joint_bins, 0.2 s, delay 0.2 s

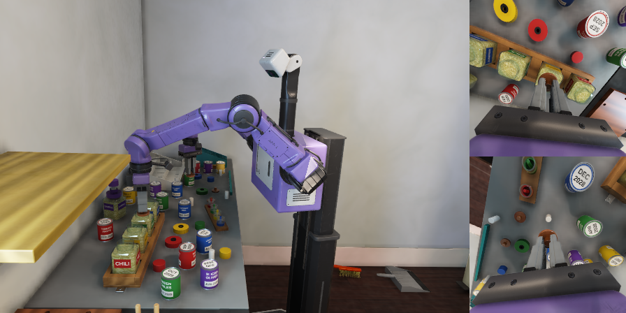R joints 145 71 46 129 73 107 -100, 382 -272 164, -1 -1 -100, 89 46 -1, 13. L joints 138 0 21 75 7 -78 44, 582 126 174, -1 -1 -100, 0 100 -1, 13. Torso joints 724. Base. Camera 548 1180 627, -24 -94 -26, -97 24 4

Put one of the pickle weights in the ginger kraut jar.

127 125 129 126 130 127 129 26 126 128 128 125 128 127 127 26 128 128 128 128
